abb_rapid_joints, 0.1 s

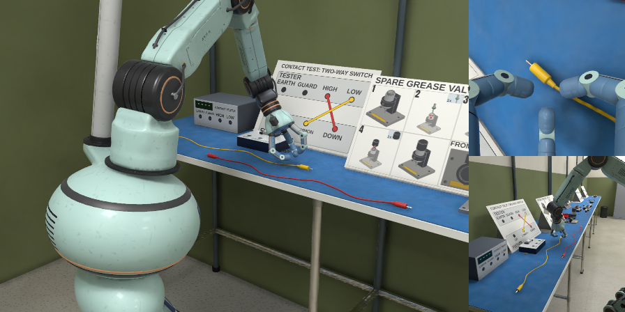R joints -36 45 95 -51 54 -41, 466 191 35, 24 -52 -82, -35 74 -58, 29, tips 0 -23 133, 20 11 133, -20 11 133. Torso joints 265. Base. Camera -330 -1081 513, 40 86 -30, 91 -42 0
MoveAbsJ [-36.3,45.3,94.7,-51.1,54.5,-40.5], vmax, fine, tool0;
g_MoveTo 29.4;
Set_thumb [0.0,-23.0,132.6];
Set_index [19.5,11.4,132.7];
Set_middle [-19.5,11.4,132.6];
Set_torso [265.1];
Set_base [0.0,0.0,0.0];

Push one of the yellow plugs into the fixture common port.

MoveAbsJ [-35.2,46.5,94.9,-52.5,53.0,-39.7], vmax, fine, tool0;
g_MoveTo 29.9;
Set_thumb [0.0,-23.4,132.9];
Set_index [19.7,11.5,132.8];
Set_middle [-19.7,11.6,132.8];
